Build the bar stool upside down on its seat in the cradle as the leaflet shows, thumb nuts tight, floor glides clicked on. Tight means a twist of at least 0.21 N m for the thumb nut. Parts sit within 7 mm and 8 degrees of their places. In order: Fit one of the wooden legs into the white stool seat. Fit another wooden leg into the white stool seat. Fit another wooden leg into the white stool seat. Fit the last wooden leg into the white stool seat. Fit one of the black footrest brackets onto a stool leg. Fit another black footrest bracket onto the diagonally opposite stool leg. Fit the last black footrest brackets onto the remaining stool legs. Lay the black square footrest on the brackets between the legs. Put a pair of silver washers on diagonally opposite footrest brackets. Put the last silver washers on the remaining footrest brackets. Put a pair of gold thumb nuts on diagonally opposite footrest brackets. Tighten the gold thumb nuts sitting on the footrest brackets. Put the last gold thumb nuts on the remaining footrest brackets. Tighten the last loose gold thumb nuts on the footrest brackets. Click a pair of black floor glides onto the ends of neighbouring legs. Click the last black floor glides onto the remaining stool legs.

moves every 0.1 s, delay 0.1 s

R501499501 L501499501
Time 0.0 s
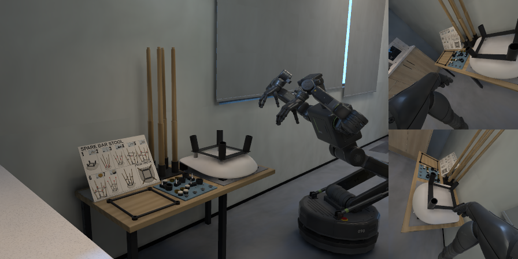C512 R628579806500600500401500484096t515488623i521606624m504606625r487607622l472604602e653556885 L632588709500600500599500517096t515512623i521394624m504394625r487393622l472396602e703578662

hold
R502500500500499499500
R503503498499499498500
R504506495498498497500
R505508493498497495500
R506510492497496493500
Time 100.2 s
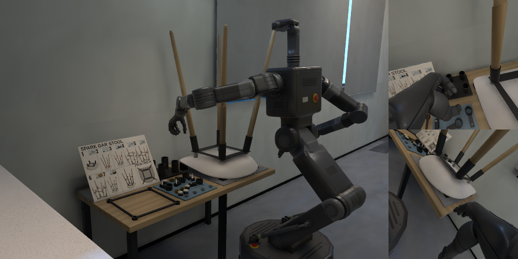C512 R655660773484599505406483529096t515488623i521606624m504606625r487607622l472604602e736577722 L482605722528592527582491443028t515475625i521432625m504432625r487431621l472428609e512544622

L486518487493485502500
L491512492495489502500
L496506497
L499501500
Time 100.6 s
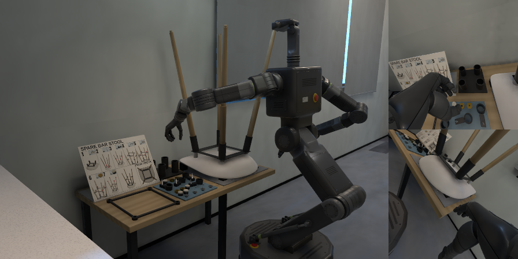C512 R655660773484599505406483529096t515488623i521606624m504606625r487607622l472604602e736577722 L476612716520595522592490462028t515475625i521432625m504432625r487431621l472428609e512546623

hold
hold
hold
Lt500504501i501494502m500498501r500501500
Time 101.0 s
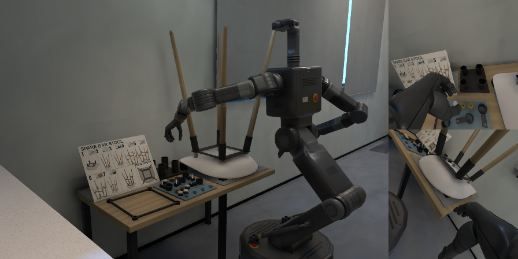C512 R655660773484599505406483529096t515488623i521606624m504606625r487607622l472604602e736577722 L476613716519596522593490464028t515475625i521432625m504432625r487431621l472428609e512546623

Lt499515502i501483503m500488502r501511495l502506499
Lt500527500i502471500m501475501r502526476l504520489
Lt500531497i502472497m502469499r503527455l507533468
Lt501522497i502481497m502475498r502515458l505525459
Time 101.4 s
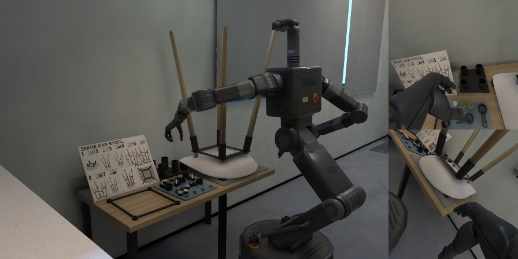C512 R655660773484599505406483529096t515488623i521606624m504606625r487607622l472604602e736577722 L476613716519596522593490463059t515490626i522413628m504418627r488446612l474438606e512546623

Lr501502473l501508467
Lt500504499l499499485
Lr500499496l501500496
Lr500500498l501500497 B500500499
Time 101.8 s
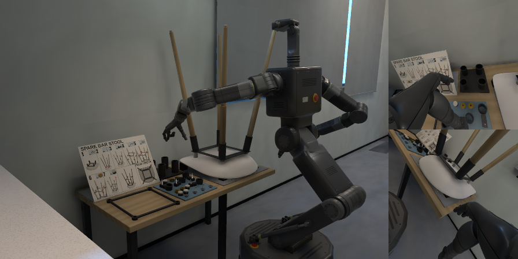C512 R655660773484599505406483529096t515488623i521606624m504606625r487607622l472604602e736577722 L476613716519596522593490463096t515512623i524396625m506394625r490460568l478461563e512546623

Lr500500499l501500498 B498502491
Ll500499498 B496506475
B493510458
B491513444
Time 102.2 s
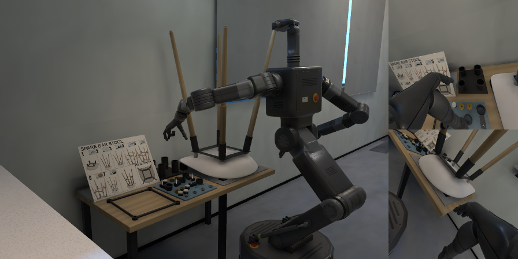C512 R658660772484599505407483532096t515488623i521606624m504606625r487607622l472604602e736577718 L476612720520596521591490461096t515513623i524396625m506394625r490460566l479461560e510546625

B490515436
B490516433
B490515437
B491513444
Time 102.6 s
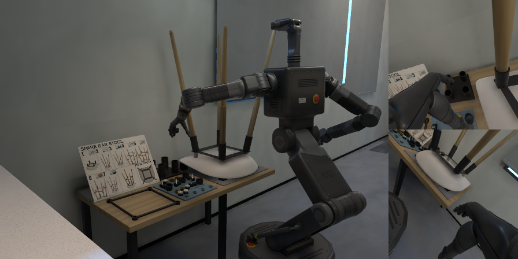C512 R670660758485599509414483548096t515488623i521606624m504606625r487607622l472604602e738577692 L483612740523596518583490445096t515513623i524396625m506394625r490460566l479461560e499546641

B494510457
B496506475
hold
hold
